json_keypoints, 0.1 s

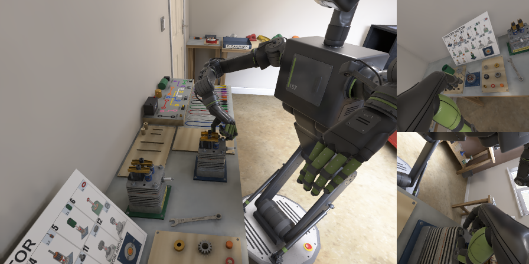R 373 -83 115, 32 32 -89, -68 73 2, 10, tips 17 29 106, 17 65 108, 6 43 74, -10 40 66, -21 39 60. L 405 344 339, 0 0 -100, -100 0 0, 96, tips 15 12 123, 21 -106 124, 4 -106 125, -13 -107 122, -28 -104 102. Base. Camera 780 530 652, -36 -74 -56, -90 43 2
{"right": {"points": [334.7, -121.8, 222.3, 383.0, -94.0, 115.0, 362.6, -72.1, 115.7], "thumb": [17.3, 29.2, 106.1], "index": [17.4, 65.0, 107.9], "middle": [6.5, 43.3, 74.3], "ring": [-9.6, 40.2, 66.0], "little": [-20.9, 39.4, 59.6]}, "left": {"points": [405.1, 344.4, 459.1, 346.8, 344.1, 339.2, 462.8, 344.2, 338.9], "thumb": [15.0, 12.0, 123.1], "index": [21.1, -105.7, 124.2], "middle": [4.0, -106.2, 125.3], "ring": [-12.6, -106.9, 121.5], "little": [-28.2, -104.4, 102.2]}, "base": [0.0, 0.0, 0.000]}

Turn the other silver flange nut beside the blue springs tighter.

{"right": {"points": [334.7, -121.8, 222.5, 381.5, -92.4, 115.2, 364.1, -73.7, 115.8], "thumb": [17.3, 34.2, 106.1], "index": [18.4, 60.0, 107.9], "middle": [6.4, 43.2, 74.1], "ring": [-9.6, 40.3, 66.0], "little": [-20.7, 39.4, 59.6]}, "left": {"points": [405.1, 344.6, 459.0, 346.8, 344.2, 339.2, 462.8, 344.3, 338.9]}, "base": [-0.1, -0.1, 0.000]}
